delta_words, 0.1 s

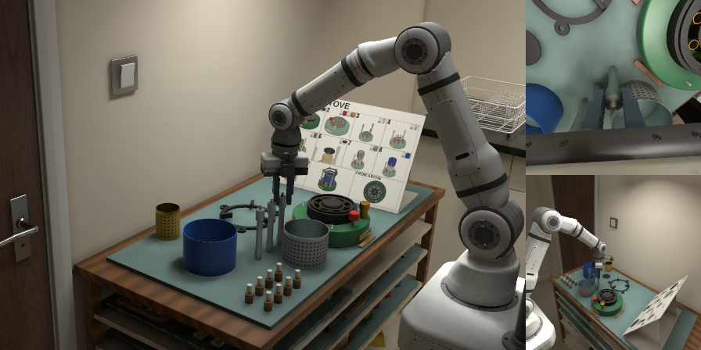R 81 676 1562, 1 100 0, 98 -1 20, 21. Base. Camera 815, 2 36 93, 100 -5 0

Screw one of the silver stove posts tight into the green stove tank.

R right 2 up 23 away 1 ccw 4 close 9
